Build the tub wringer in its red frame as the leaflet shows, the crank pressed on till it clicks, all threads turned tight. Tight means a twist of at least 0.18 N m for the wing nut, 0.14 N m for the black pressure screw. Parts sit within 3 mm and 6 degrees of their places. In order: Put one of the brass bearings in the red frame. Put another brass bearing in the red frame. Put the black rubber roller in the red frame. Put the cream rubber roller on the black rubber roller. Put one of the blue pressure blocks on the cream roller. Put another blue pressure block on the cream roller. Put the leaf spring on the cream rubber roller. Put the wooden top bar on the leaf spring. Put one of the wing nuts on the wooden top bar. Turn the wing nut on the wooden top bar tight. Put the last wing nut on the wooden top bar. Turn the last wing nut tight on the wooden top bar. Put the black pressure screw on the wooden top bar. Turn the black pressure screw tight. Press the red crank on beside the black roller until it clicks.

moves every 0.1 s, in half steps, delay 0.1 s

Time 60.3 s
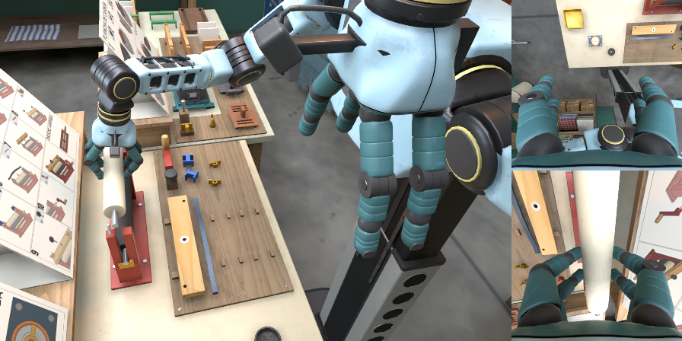C544 R435653407483598495405482473034t519475630i519526630m481526630r481475630e501613460 L526554311500600500477500597112t519566631i519434631m481434631r481566631e579537270

R504524501
R504534501
R503544502
R503548502
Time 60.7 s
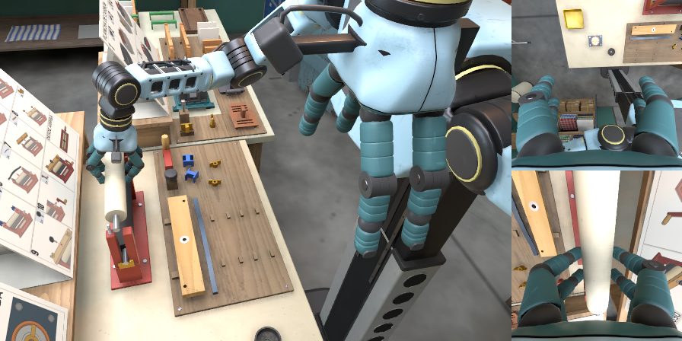C544 R436658407483598495405483473034t519475630i519526630m481526630r481475630e503614460 L526554311500600500477500597112t519566631i519434631m481434631r481566631e579537270

R505554504
R503554502
R503550502
R503542502
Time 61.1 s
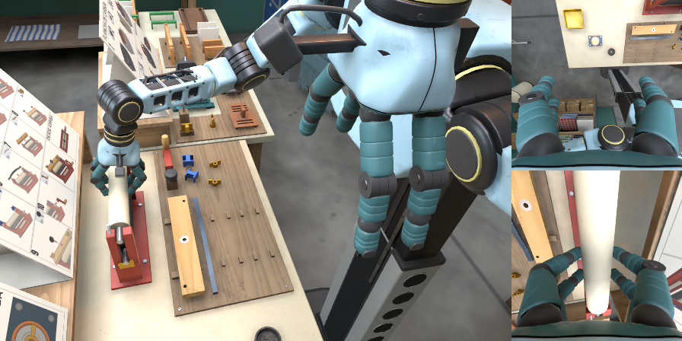C544 R436668407483598495405483473034t519475630i519526630m481526630r481475630e504616458 L526554311500600500477500597112t519566631i519434631m481434631r481566631e579537270

R504528501
R504516501500500500500
hold
R503500502
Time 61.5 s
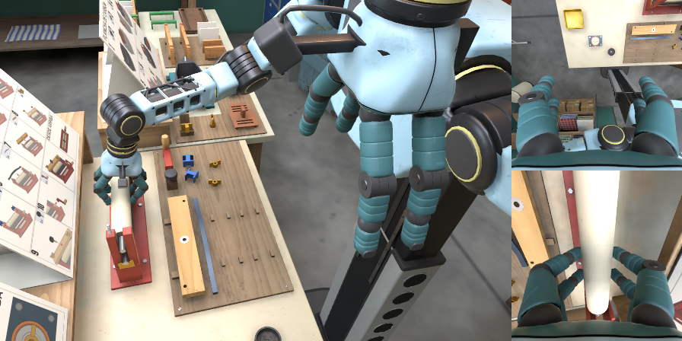C544 R436674407483598496405483473034t519475630i519526630m481526630r481475630e505616458 L526554311500600500477500597112t519566631i519434631m481434631r481566631e579537270

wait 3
R503498502t500518494i500470487m500470487r500529488
Rt500499500i500499500m500499500r500499500
Rt500498500i500502500m500502500r500498500
Rt500496500i500504500m500504500r500496500
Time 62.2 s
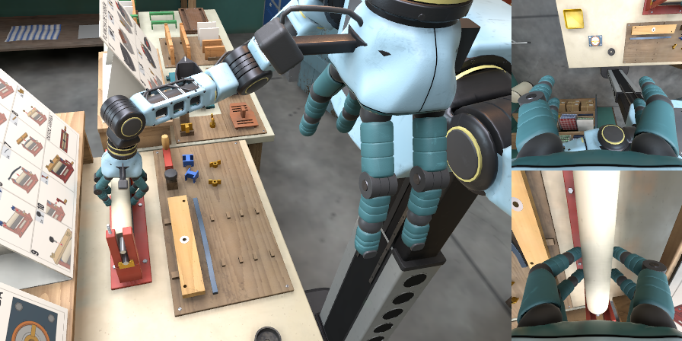C544 R436674407483599496405483473039t519473630i519528631m481528631r481473630e505616458 L526554311500600500477500597112t519566631i519434631m481434631r481566631e579537270

Rt500493500i500506500m500506500r500492500
Rt500492501i500507500m500507500r500491500
Rt500494501i500505500m500505500r500494500
hold
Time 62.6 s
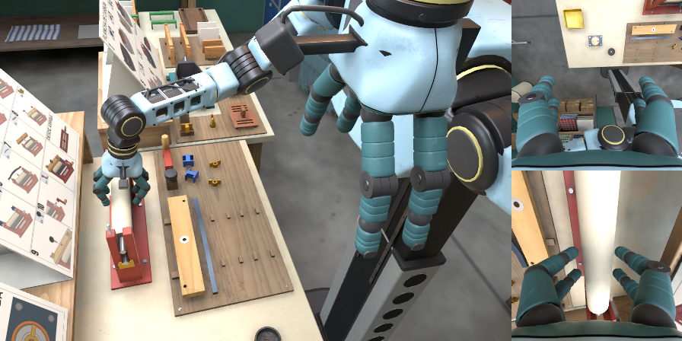C544 R436674407483599496405483473051t519467630i519534631m481534631r481467630e505616458 L526554311500600500477500597112t519566631i519434631m481434631r481566631e579537270

R500498503
R502494501
R502488501
R502478501
R502466504500498500500
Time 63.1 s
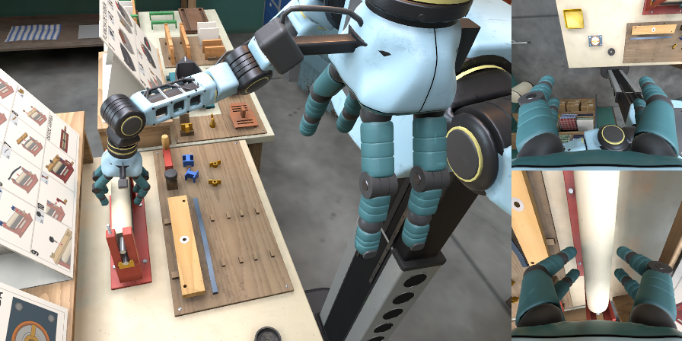C544 R436673407483599495405483473054t519465631i519535631m481535631r481465630e505616458 L526554311500600500477500597112t519566631i519434631m481434631r481566631e579537270

R505454506501494498500e490488517
R516452522504484498500
R532458544505470496500
R547472574508454496500
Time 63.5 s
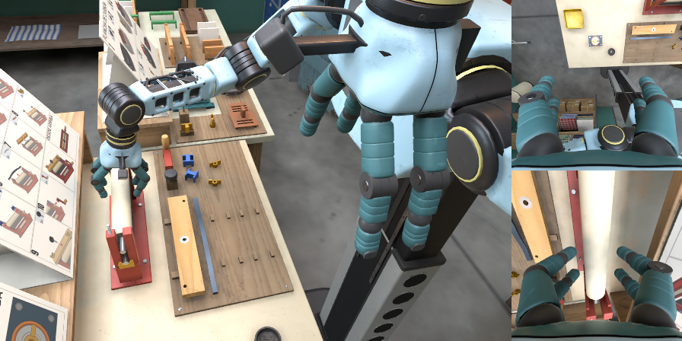C544 R437666409484599496407483468054t519465631i519535631m481535631r481465630e505615463 L526554311500600500477500597112t519566631i519434631m481434631r481566631e579537270

R560486601509440494500
R566500623512430494500
R569510633512424494500
R568520634512422491500
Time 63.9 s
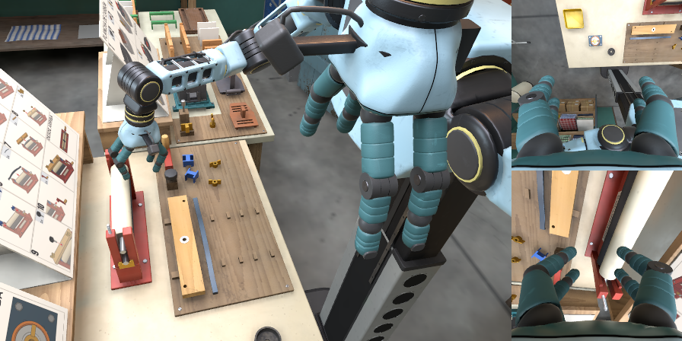C544 R447663426487599496424488436054t519465631i519535631m481535631r481465630e512611483 L526554311500600500477500597112t519566631i519434631m481434631r481566631e579537270

R566528636512422491500
R563536633510422490500
R563544631509422492500
R560552624507422490500
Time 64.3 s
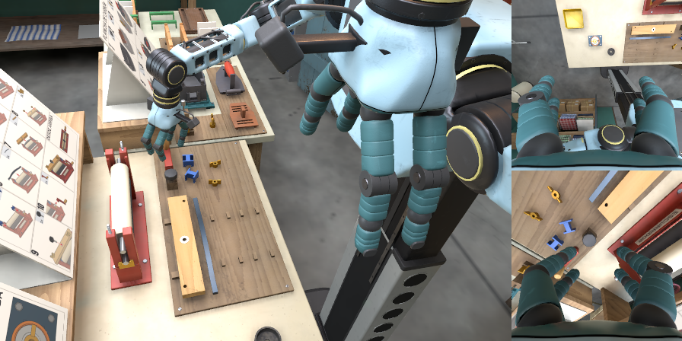C544 R459669450493600498461495408054t519465631i519535631m481535631r481465630e521599501 L526554311500600500477500597112t519566631i519434631m481434631r481566631e579537270

R556562616506424492500
R545570598506434492500
R532576571505444494500
R519568541504460495500
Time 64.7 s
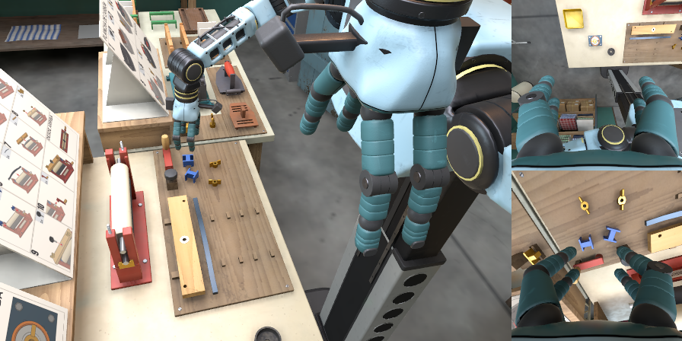C544 R468680469498600499504500400054t519465631i519535631m481535631r481465630e526591507 L526554312500600500477500597112t519566631i519434631m481434631r481566631e579537270

R511552518
R505532506500490500500
R504516501
hold
